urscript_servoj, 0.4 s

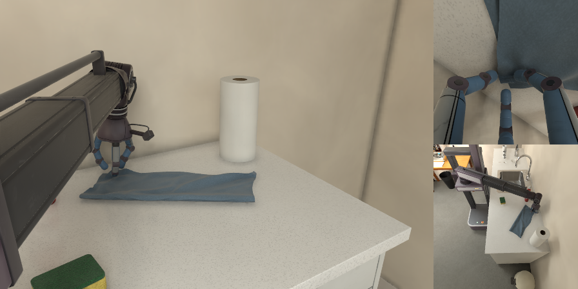R joints -62 226 224 9 -84 -138, 442 829 932, -8 16 -98, -94 -34 2, 30, tips 0 -23 147, 20 12 147, -20 12 147. Torso joints 694. Camera 250 -27 1330, 48 80 -37, 86 -51 1
servoj([-1.0895, 0.226, 0.224, 0.1494, -1.4642, -2.4047])
rq_move(201)
set_thumb([0.000, -0.023, 0.147])
set_index([0.020, 0.012, 0.147])
set_middle([-0.020, 0.012, 0.147])
set_torso([0.694])

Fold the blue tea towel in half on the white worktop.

servoj([-1.1049, 0.242, 0.241, 0.0927, -1.5902, -2.3466])
set_middle([-0.019, 0.012, 0.147])
